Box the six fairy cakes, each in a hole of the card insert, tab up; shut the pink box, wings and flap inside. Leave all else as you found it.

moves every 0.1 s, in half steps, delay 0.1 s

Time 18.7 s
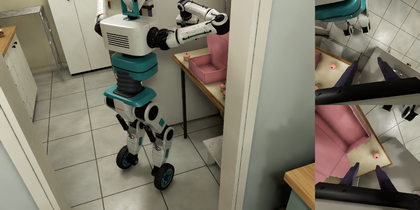C534 R545653669518590540409500542049e572608581 L469641717500600500420500560062e398585739

R555478398498498501500
R558478399497496499500
R558478401
R558478401497496499500e454562447
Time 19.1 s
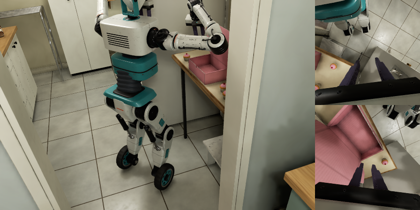C534 R557648647517590540409499541029e563623557 L469642717500600500420501560055e398585739

R561478402497494499500e462562461
R563480403498494501500e465546471
R567482406496492501500e464518469
R572482408496490500500e464494467
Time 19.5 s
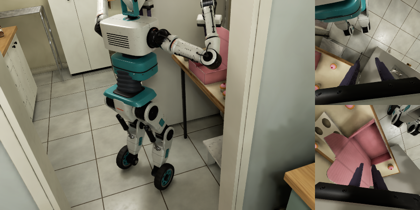C534 R570643626515590541407499537029e553637546 L469642717500600500420501560055e398585739

R581486415496486500500e470474471
R589490425496480500500e485462482
R599504445493472498500e503454497
R603520467490466497500e525450514
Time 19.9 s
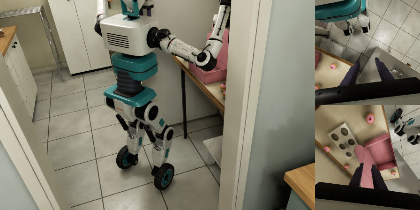C534 R587640607509591541403498525029e547633540 L469642717500600500420500560055e398585739

R599544490489462498500e542464531
R591566508489462498500
R579586517489466498500
R566598515489470498500
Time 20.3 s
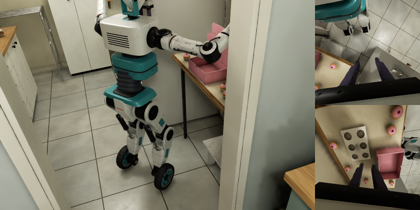C534 R608649604498593536400499497029e554625546 L469642717500600500420500560055e398585739

R556606511490474495500
R550606507492478495500
R542590499492482497500
R536568493492486497500
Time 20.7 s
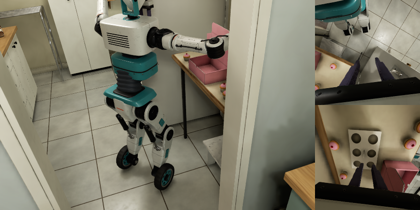C534 R620671606493596528403499477029e560624554 L469642717500600500420500560055e398585739

R521538494
R508512499499498498500
R502502499
hold
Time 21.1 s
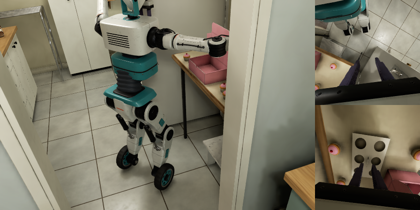C534 R625680605492596525404499470029e563625557 L469642717500600500420500560055e398585739

R501504502
R498518505
R497534510
R496544512
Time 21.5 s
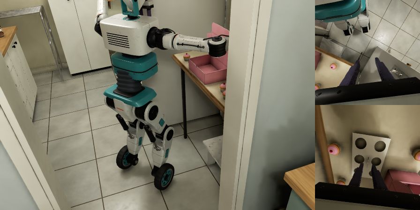C534 R625682606492597525404500470029e563625557 L469642717500600500420500560055e398585739

R495546515
R496544512
R497540510
R498524505
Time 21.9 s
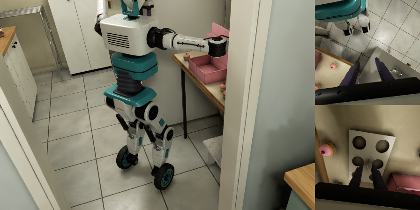C534 R624692609492597525404500470029e563625557 L469642717500600500420500560055e398585739

hold
R500500500
R500500500500500500471
hold
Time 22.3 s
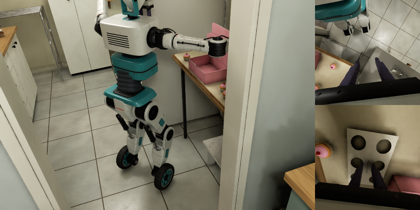C534 R624695609492597525404500470029e563625557 L469642717500600500420500560055e398585739

hold
hold
hold
hold
R501472497500498500500
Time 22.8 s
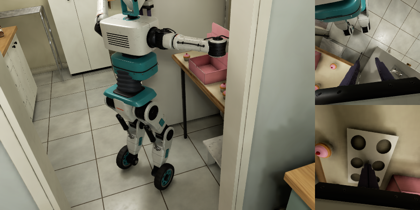C534 R624695609492597525404500470001e563625557 L469642717500600500420500560055e398585739

R502448489500494500500
R510448453499480498500
R515464415500468500500
R489476404500472500500
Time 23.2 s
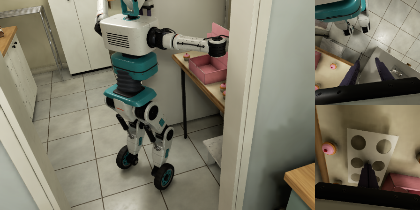C534 R625686605491597524407500463001e563625557 L469642717500600500420500560055e398585739

R453480411500482500500
R424480424e432498423
R409480441500502500500
R399480455499506503500
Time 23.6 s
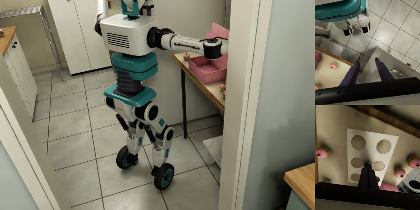C534 R616681585488597523413501450001e554624546 L469642717500600500420500560055e398585739

R395478465499510503500
R391480473501512502500
R390480482501514502500
R392480492501514502500
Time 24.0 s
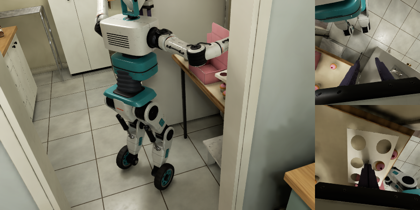C534 R594677577490597523410501456001e533623531 L469642717500600500420500560055e398585739

R390478504501514502500e404506473
R391480518501516504500e414510482
R398482537501516504500e427506489
R417486562501512502500e457502495
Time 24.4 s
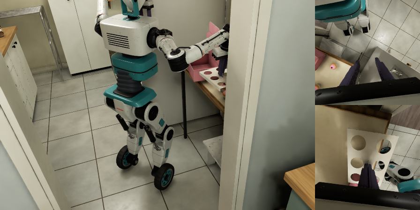C534 R570673577492597524406501467001e511624525 L469642717500600500420500560055e398585739

R437490586503510501500
R464494606503506503500
R488500614
R504504616
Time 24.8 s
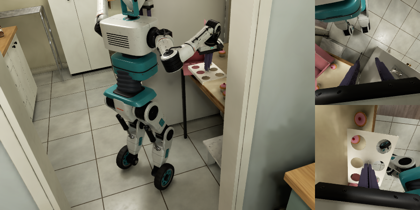C534 R556670593494597524403501474001e509623524 L469642717500600500420500560055e398585739

R516506614503498501500
R522506614e630498555
R525506610503496501500
R523504594
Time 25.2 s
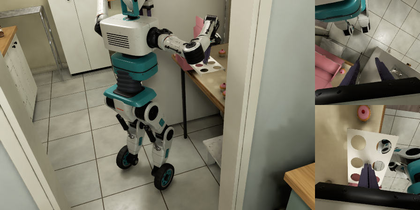C534 R558672618493597524404500473001e536619533 L469642717500600500420500560055e398585739

R515502573502496499500
R507500540
R503500514
hold
